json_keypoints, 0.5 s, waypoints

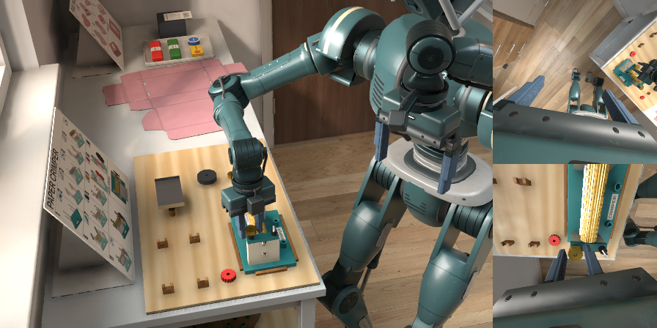R 437 -153 128, 0 1 -100, -97 24 0, 32. L 405 217 478, 0 0 -100, 0 -100 0, 110. Base. Camera 1103 657 1065, -51 -63 -58, -75 66 -4
{"right": {"points": [436.7, -153.7, 247.9, 462.2, -159.0, 127.9, 411.5, -146.4, 128.0]}, "left": {"points": [404.8, 217.5, 597.8, 404.8, 152.4, 477.8, 404.7, 282.4, 477.8]}, "base": [0.0, 0.0, 0.000]}

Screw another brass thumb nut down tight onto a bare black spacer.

{"right": {"points": [435.8, -153.2, 247.9, 458.6, -140.5, 127.9, 412.0, -164.1, 127.9]}, "left": {"points": [404.9, 217.6, 597.8, 404.9, 152.5, 477.8, 404.8, 282.5, 477.7]}, "base": [-0.2, 0.0, 0.000]}
